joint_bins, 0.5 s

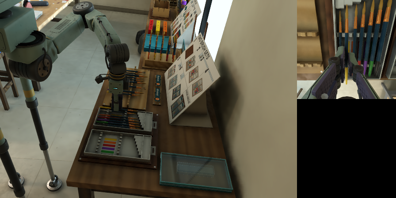R joints -76 103 81 138 -106 -85 -62, 542 24 862, 0 -2 -100, 0 -100 2, 5. Torso joints 618. Base. Camera 661 -756 1517, 1 79 -61, 99 6 10

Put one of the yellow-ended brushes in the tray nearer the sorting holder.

129 127 132 129 131 130 126 0 128 128 128 128
